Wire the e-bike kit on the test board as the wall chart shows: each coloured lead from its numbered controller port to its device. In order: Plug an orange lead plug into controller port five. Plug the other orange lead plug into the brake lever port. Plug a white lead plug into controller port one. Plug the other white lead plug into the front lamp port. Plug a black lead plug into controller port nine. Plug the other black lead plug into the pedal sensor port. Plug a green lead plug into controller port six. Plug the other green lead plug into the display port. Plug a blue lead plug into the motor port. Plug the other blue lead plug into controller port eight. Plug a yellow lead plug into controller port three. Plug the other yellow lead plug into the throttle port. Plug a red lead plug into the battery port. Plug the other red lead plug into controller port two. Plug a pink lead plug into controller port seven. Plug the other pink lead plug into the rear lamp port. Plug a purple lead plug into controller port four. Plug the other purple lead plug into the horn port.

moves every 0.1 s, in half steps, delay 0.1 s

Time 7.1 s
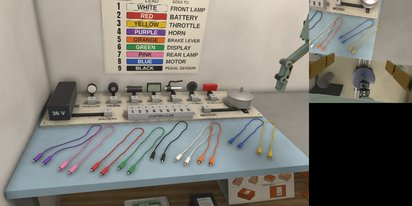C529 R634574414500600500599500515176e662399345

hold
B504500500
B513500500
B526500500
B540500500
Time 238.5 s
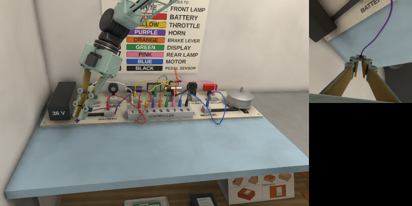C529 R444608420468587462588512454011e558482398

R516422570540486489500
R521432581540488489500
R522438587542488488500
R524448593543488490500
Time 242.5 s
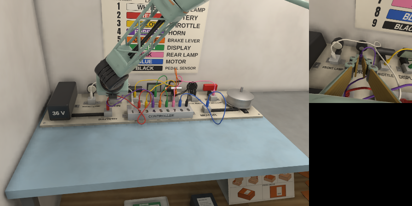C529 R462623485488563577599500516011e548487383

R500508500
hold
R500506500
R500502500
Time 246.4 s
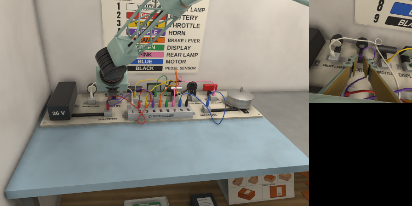C529 R462624486489571570599500516021e550486386

R502478481
R505454466
R508438455502500501500
R512428446506500501500
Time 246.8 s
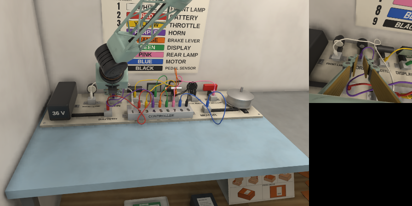C529 R462618481488571570599500516021e550481383

R518426443510502500540
R527428438510502500540
R540432435510502500540
R559440437510502500540
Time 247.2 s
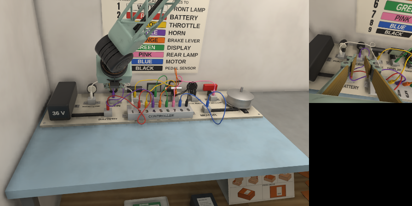C529 R468602467486565575598501517044e554461371

R573448436512504499540
R587460441512504499532
R595466441512504497500
R600468442512506497500
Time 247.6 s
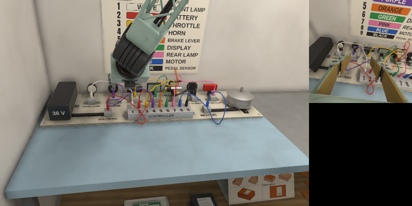C529 R484593454484558580598502518090e559446362

R598468443512506497500
R594472445512506497500
R589474451510506498500
R568480464508506498500
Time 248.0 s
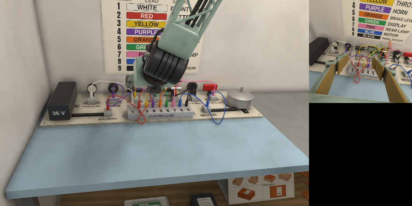C529 R504586442484551584598502518090e564436355

R544488478
R522494491
hold
hold
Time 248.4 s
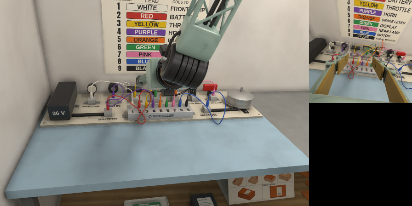C529 R510585438485550585599501517090e565433353

hold
R500500500
hold
hold
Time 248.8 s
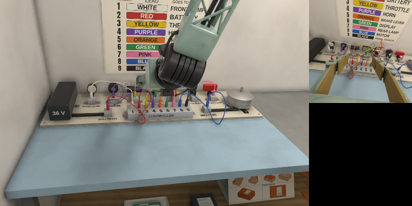C529 R509585438486550585599500516090e565434352

hold
hold
hold
hold
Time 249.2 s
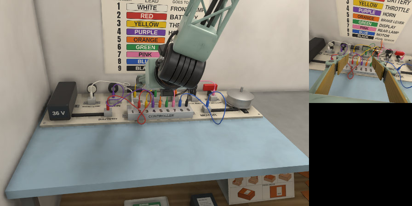C529 R509585439486550585599500516090e565434352

hold
hold
hold
hold
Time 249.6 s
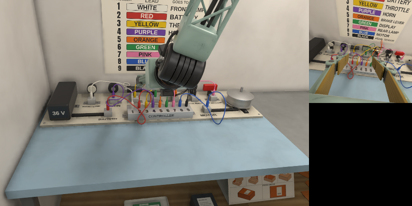C529 R509585439486550585599500516090e565434352

done
